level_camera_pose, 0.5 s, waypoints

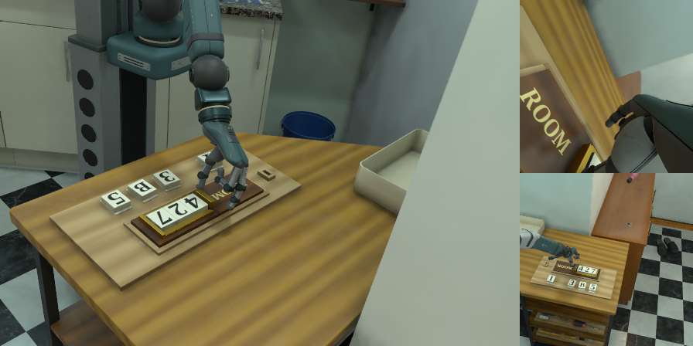R -5 596 798, -26 91 -33, 74 -3 -67, 48, tips 16 3 124, 15 90 126, 6 44 73. Camera 660, 8 56 83, 99 -14 0
R499649450474591467574497433048t500500500i500500500m500500500

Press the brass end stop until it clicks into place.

R502652446475591467575497434048m500500501
